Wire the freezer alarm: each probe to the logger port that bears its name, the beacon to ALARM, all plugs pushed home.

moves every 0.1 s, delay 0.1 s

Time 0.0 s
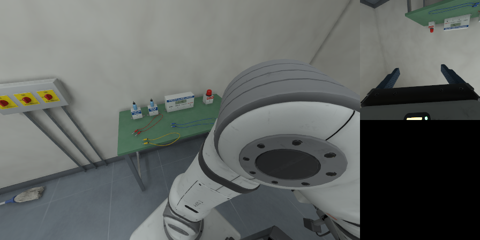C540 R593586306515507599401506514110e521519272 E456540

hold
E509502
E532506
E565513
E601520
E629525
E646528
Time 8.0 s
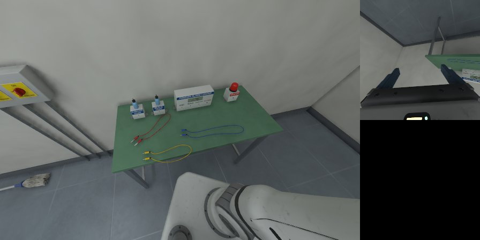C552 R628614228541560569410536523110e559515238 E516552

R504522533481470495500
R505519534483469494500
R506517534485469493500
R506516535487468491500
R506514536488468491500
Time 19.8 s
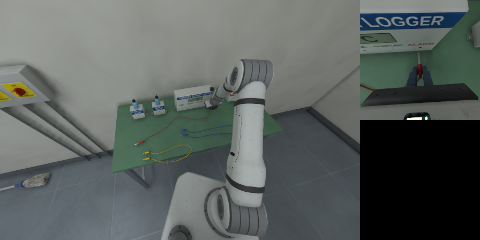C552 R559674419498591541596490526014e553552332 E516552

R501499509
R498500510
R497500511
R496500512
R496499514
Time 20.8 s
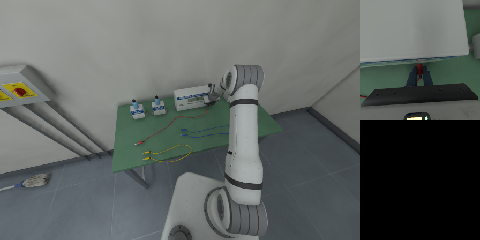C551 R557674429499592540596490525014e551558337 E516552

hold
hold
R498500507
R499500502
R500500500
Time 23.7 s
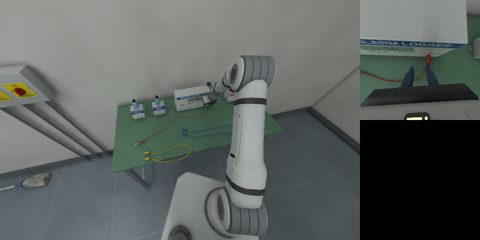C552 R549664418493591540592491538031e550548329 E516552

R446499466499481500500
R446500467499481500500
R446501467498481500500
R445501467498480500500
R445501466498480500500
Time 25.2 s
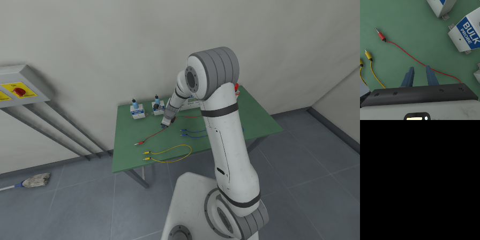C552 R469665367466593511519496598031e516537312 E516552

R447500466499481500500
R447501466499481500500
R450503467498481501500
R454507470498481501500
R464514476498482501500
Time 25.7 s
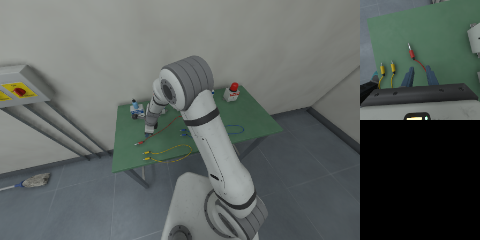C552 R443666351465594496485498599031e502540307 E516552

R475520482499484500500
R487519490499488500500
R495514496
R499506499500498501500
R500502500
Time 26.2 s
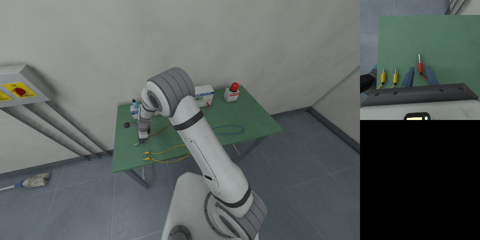C552 R434674344466593488465500594031e493547309 E516552

R500500500500499500500
hold
hold
hold
R500507500
R500514500
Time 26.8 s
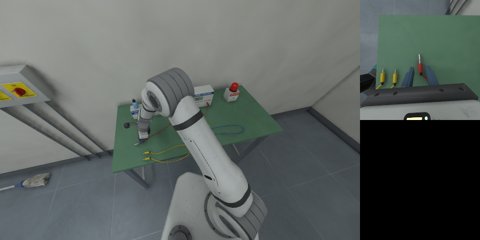C552 R434674344466593488465500593031e493548309 E516552

R500518500
R500515500500499500500
R501511500
R500507500
R500503501
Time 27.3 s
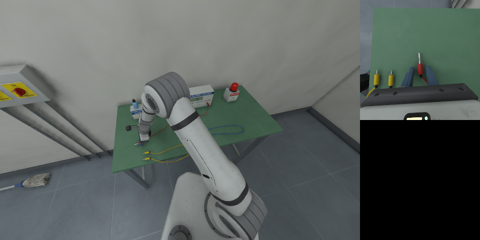C552 R434681344467593487464500593031e491552312 E516552

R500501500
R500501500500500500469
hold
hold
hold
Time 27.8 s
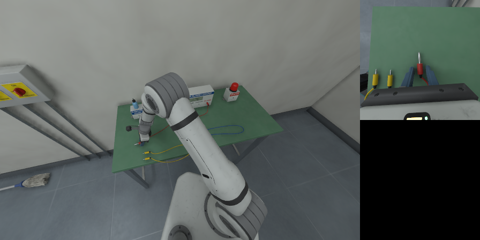C552 R434682344467593487463500593026e490553312 E516552

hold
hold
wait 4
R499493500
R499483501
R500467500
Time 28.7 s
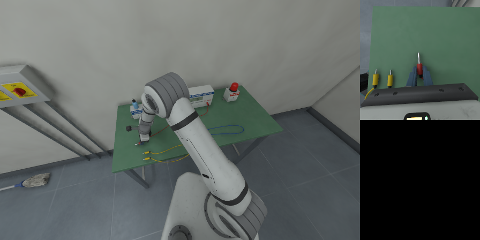C552 R434681344467593487464500593014e491552312 E516552

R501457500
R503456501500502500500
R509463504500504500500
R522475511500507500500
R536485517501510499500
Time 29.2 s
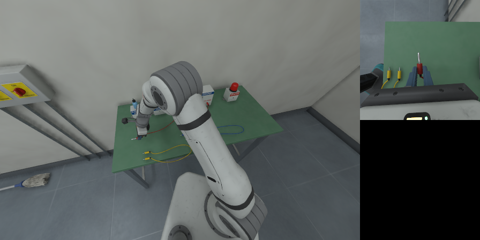C552 R436663345466593489466499594014e498541305 E516552

R548494521501513499500
R554498523502514499500
R557500525502514499500
R557501525502514499500
R557501525501514499500
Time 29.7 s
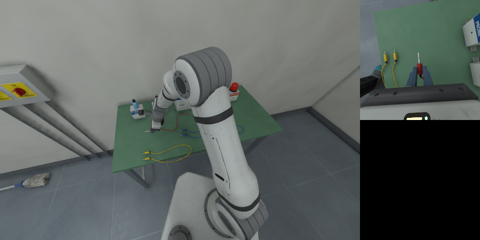C552 R461659357465594499489497599014e514534306 E516552

R557501525501514498500
R557500525502514498500
R557501524502514498500
R557501524502514499500
R558501525501514499500
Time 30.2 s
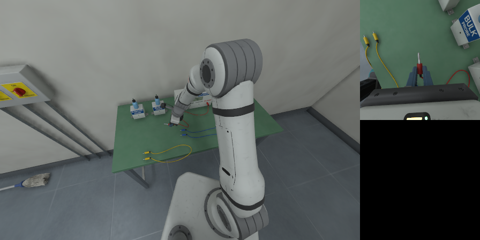C552 R487660367468594508511495599014e525532309 E516552

R557501525501514499500
R557500525502514499500
R557500524502514498500
R558500524502514498500
R557501524501514499500
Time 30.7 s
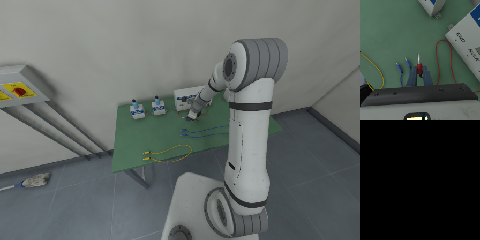C552 R515660380472594518534492594014e538533312 E516552

R557501524502515499500
R557501524502515499500
R558500524502514498500
R558501524501514499500
R558501524501514499500
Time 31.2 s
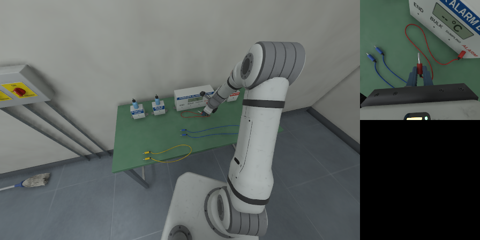C552 R544660392479594527556489582014e551536316 E516552

R557500524502514499500
R557500523502514498500
R557500523502514499500
R558501523502514499500
R558501524502514499500
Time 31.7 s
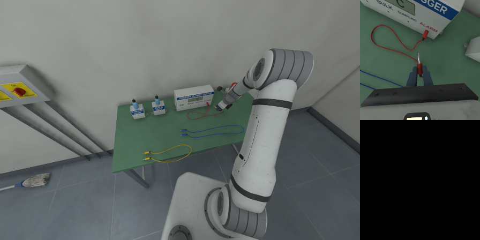C552 R573661404487594533574487566014e563541321 E516552

R558500524502514498500
R557500524501514499500
R557502524502514499500
R553509528502514499500
R547516532502514499500
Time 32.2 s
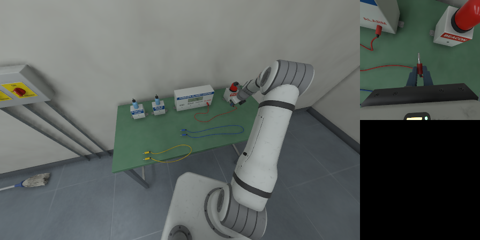C552 R602661416497593537587485546014e575551326 E516552

R535524534502514499500
R524528531502513499500
R511524523501509499500
R503515514501504499500
R499506506
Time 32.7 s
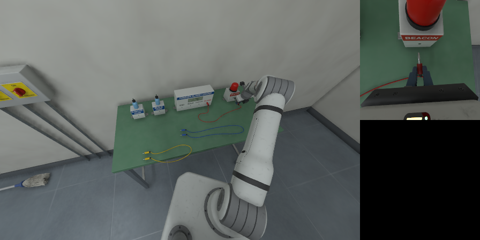C552 R618673431507592538595483525014e582572336 E516552

hold
R498500500500500500500
hold
hold
R500500499
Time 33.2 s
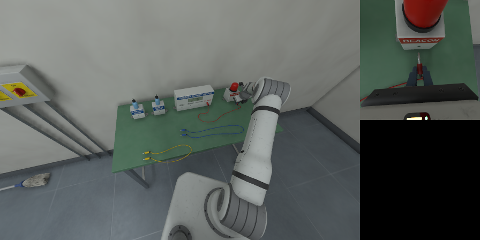C552 R618674432507592539595482525014e581572337 E516552

hold
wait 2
R501501504
R501502507
R501503509
R500501509
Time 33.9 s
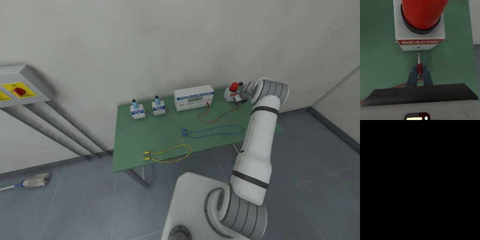C552 R618674433507592539595482525014e582574337 E516552

R498500509
R497500509
R497499510
R497498511
R497498512
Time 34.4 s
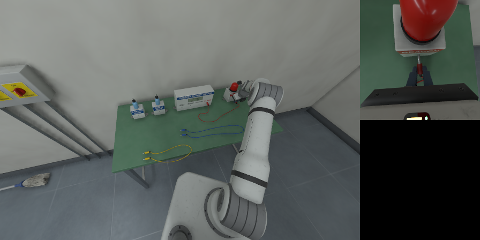C552 R617674438507592538595482525014e581578340 E516552

R495497517
R494497522
R492497526
R492497527
R493497527
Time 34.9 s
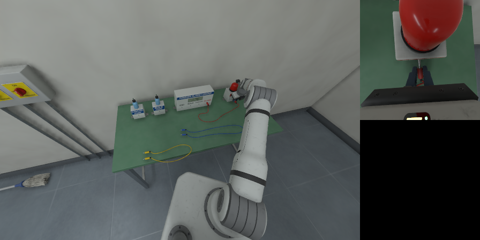C551 R616674442508593535595482525015e580583343 E516552

R494498522
hold
hold
hold
R498500508
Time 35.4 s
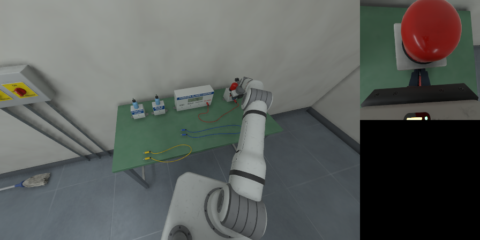C551 R615674446508593536595482525005e579587345 E516552

R499499504
R500499502
R500499500502500500522
hold
hold
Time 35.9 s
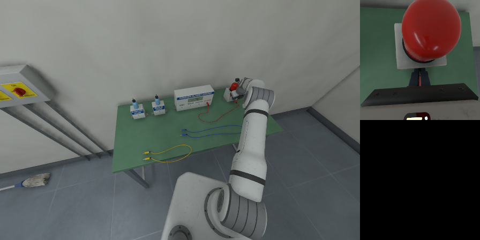C552 R615674445508592538595482524005e580585343 E516552

R501499500
R501500500
hold
hold
R500501497502500501500
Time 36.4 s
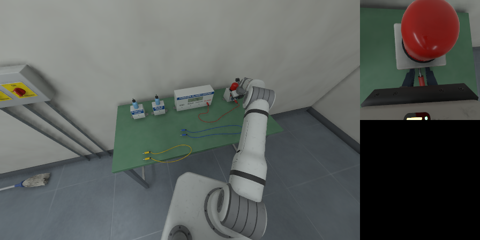C552 R616674445508592539595482524027e580585343 E516552

R501501494504500501500
R502502490507500502500
R502502488508499502500
R502503487509499503500
R503502487509500502500
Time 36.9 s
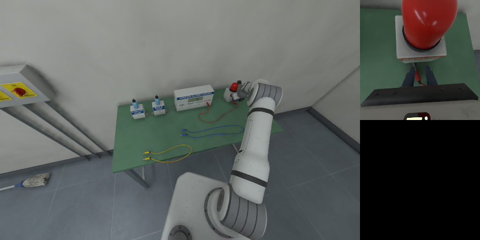C552 R616675441504587549596482523027e582577339 E516552

R503502490507501502500
R502501493504500501500
R501501497
R501500499501500500500
R500499500
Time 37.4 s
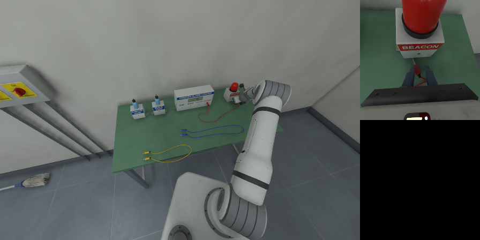C552 R617676438503583555596482522027e583574337 E516552

hold
hold
hold
hold
R500499500498497501503
R499498499496494501500
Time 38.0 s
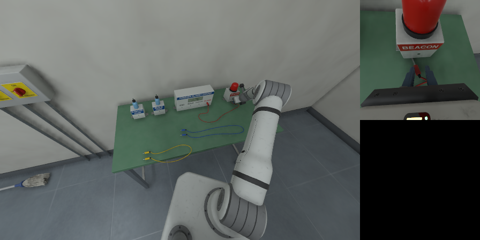C552 R617676438503583555596482522027e583574337 E516552

R499498499493491502500
R498497498491488503500
R498497498490486503500
R499497497491486503500
R498497497491487503500
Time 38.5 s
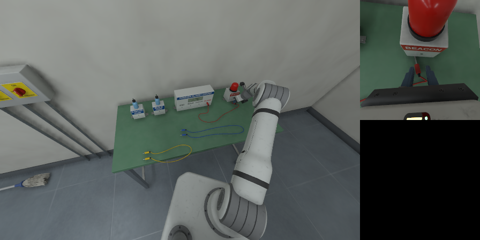C552 R616674437492589544592489539030e585578338 E516552

R499496497491487503500
R499497498493490502500
R500499498496494502500
R500499499498497501500
hold
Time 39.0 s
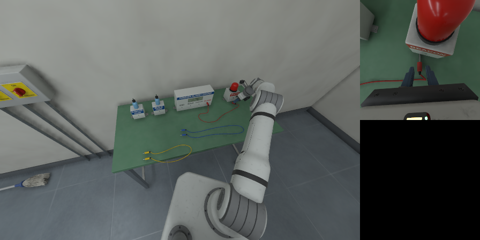C552 R616673436481593530583500556030e588589340 E516552

hold
hold
hold
R500502500499501499500
R500505500498502498500
R499508500497503498500
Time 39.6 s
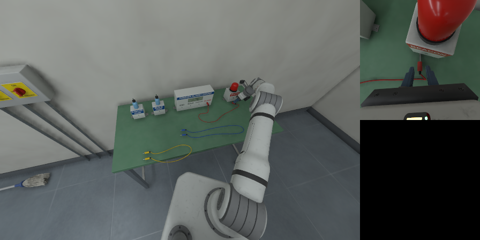C552 R616673436481594529583500556030e588589340 E516552

R500510500496503497500
R500511500495504497500
R500511500495504497500
R499508500496503498500
R499505500497502498500
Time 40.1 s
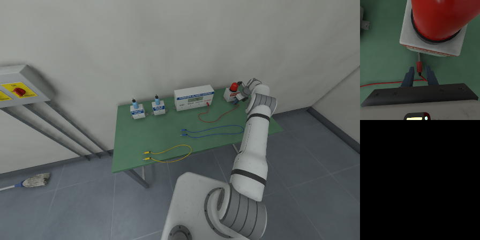C552 R616678436487596523586500551030e586594342 E516552

R500502500
R500501499
hold
R500499499500500500470
R500499500
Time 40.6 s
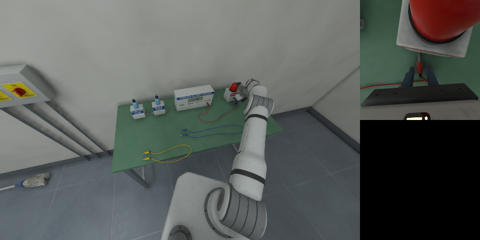C552 R616680436489597521587499550030e585596343 E516552

hold
hold
hold
hold
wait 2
R501499498503501500500
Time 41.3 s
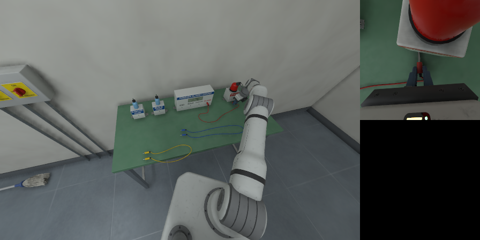C552 R616680436489597521587499550014e586596343 E516552

R502497494506503500500
R504494491510506499500
R504492489513508499500
R503492490515509499500
R503492491515509499500
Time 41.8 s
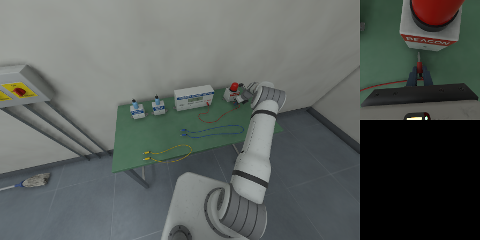C552 R617678432492593536590492542014e586582339 E516552

R503492495514509498500
R503493498512509498500
R502495499509507499500
R501497499506504500500
R501498500504502500500
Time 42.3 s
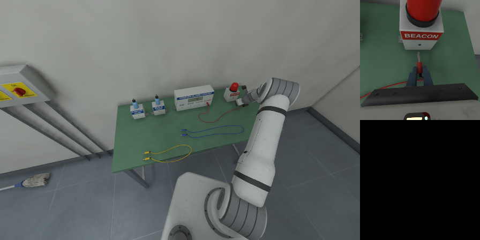C552 R618675431500584555595483526014e585569334 E516552

hold
hold
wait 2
R500499503
R500499506
R499499508
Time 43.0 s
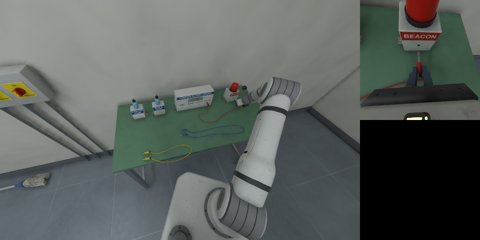C552 R618674431501582557595482525014e585569333 E516552

R498500508
R498499509
R498499509
R498500510
R497500510
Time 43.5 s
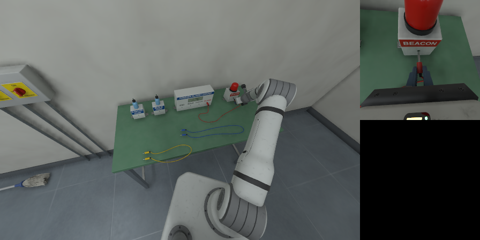C552 R618674435501582557595482525014e584571335 E516552

hold
hold
hold
hold
hold
R498499506
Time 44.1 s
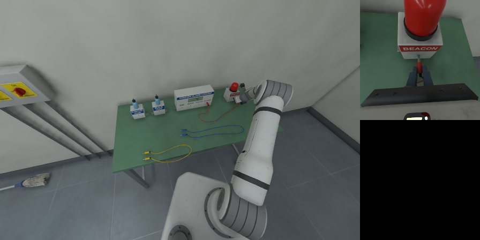C552 R617674438501582557595482524014e584573336 E516552

R497499511
R496500515
R496500516
R495500518
R494500520
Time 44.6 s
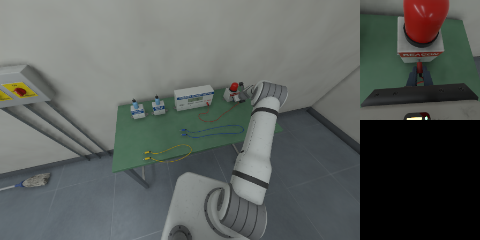C551 R616674442501583556595482525014e583576339 E516552

R495499517
hold
hold
R496500514
R496500516503499500500
R495500517
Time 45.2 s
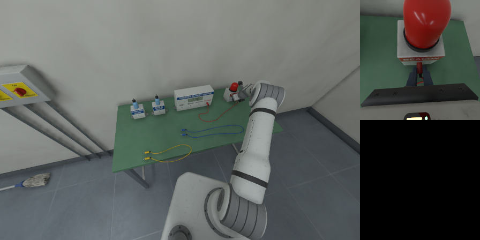C551 R616674444501584555595483525014e582579340 E516552

R495500518
hold
hold
R497500511
R499500504
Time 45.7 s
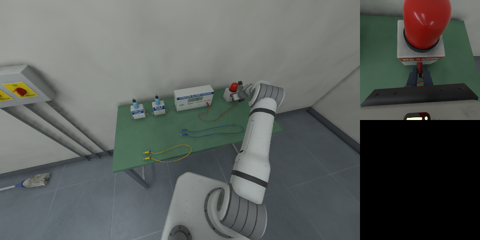C551 R616674445501584554595483525014e582579341 E516552

R500500501
R500500499
hold
hold
R500500499501500500510
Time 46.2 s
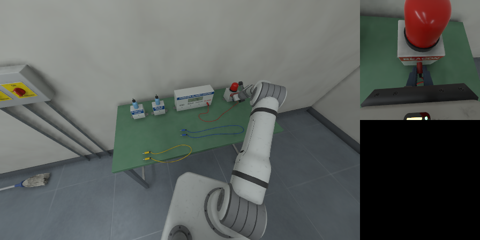C552 R616674443501583556595482525014e583577338 E516552

hold
R500499500
hold
hold
hold
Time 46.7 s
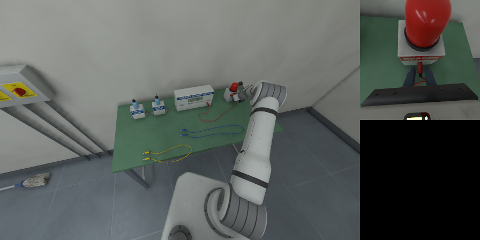C552 R616674443501582557595482525024e583577338 E516552

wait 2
R500494495
R499487489500499500503
R494478480499497500500
R485477472498493500500
R471481468498488500500
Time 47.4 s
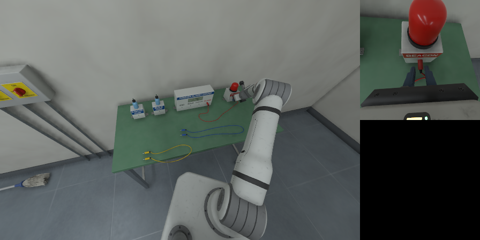C552 R614669438500583556594482527027e582567334 E516552

R459488466497485500500
R450495467496483500500
R447499469496483500500
R446501470497482500500
R447501470497482500500
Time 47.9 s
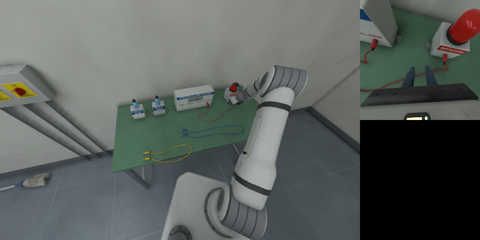C552 R595664423487585551585483549027e576555328 E516552

R447501469496482500500
R447501470496483500500
R447501470496483500500
R447501469497482500500
R448500469497482500500
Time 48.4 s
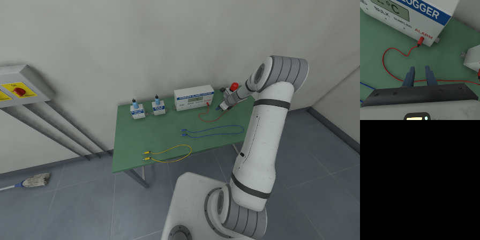C552 R569665408474588540567486573027e566546324 E516552

R448500469497483500500
R448500469496483500500
R448501469496482500500
R448501469496482500500
R448500469497483500500
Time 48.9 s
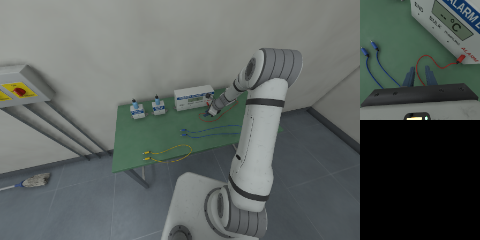C552 R543665393464590526542490590027e555540321 E516552

R448500469497483500500
R449501469497482500500
R452503470496482500500
R456506472496483499500
R465514477497484500500
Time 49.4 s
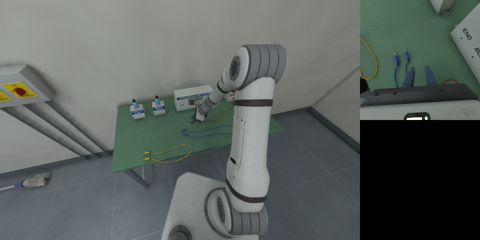C552 R515666376459591508510496599027e540537319 E516552

R475521483497485500500
R487520491498490500500
R494514496499494500500
hold
R500502500
